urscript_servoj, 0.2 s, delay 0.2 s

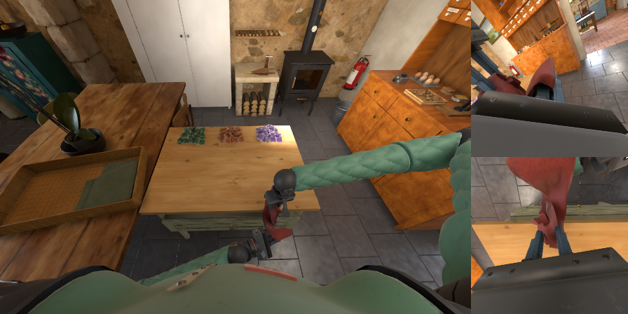R joints 77 51 -118 136 55 -71 -101, 432 -180 909, 0 0 -100, -23 97 0, 25. L joints -3 27 -67 116 158 0 167, 321 -203 867, 35 -94 0, -68 -26 -68, 4. Torso joints 853. Base. Head 0 50. Camera 136 -3 1608, 64 0 -77, 0 -100 0
servoj([1.3385, 0.8979, -2.0617, 2.3759, 0.9526, -1.2394, -1.7551]) # right
rq_move(197) # right
servoj([-0.0479, 0.4727, -1.1645, 2.0246, 2.7539, -0.0086, 2.9070]) # left
rq_move(246) # left
set_torso([0.853])
set_base([0.000, 0.000, 0.0000])
set_head([-0.0015, 0.8715])

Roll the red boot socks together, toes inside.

servoj([1.3723, 0.9569, -2.0487, 2.4076, 0.9905, -1.2483, -1.7679]) # right
rq_move(116) # right
servoj([-0.0508, 0.4713, -1.1621, 2.0243, 2.7529, -0.0102, 2.9059]) # left
rq_move(255) # left
set_base([0.000, 0.000, 0.0004])
